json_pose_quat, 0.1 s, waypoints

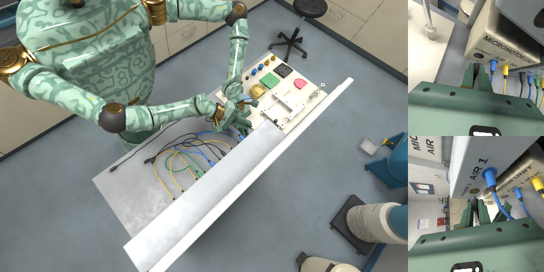R 575 267 166, 72 57 -39, 1 -57 -82, 13. L 575 293 49, 72 -18 -67, 3 -96 28, 12. Base. Camera 718 -127 855, -29 31 -91, 67 75 4
{"right": {"position": [0.575, 0.267, 0.166], "rotation": [0.427, -0.815, 0.175, -0.350], "gripper": 0.013}, "left": {"position": [0.575, 0.293, 0.049], "rotation": [0.127, 0.911, 0.068, 0.386], "gripper": 0.012}, "base": [0.000, 0.000, 0.000]}

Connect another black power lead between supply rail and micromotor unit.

{"right": {"position": [0.576, 0.266, 0.165], "rotation": [0.422, -0.816, 0.181, -0.352], "gripper": 0.000}, "left": {"position": [0.575, 0.293, 0.050], "rotation": [0.122, 0.911, 0.071, 0.387], "gripper": 0.000}, "base": [0.001, 0.000, -0.001]}
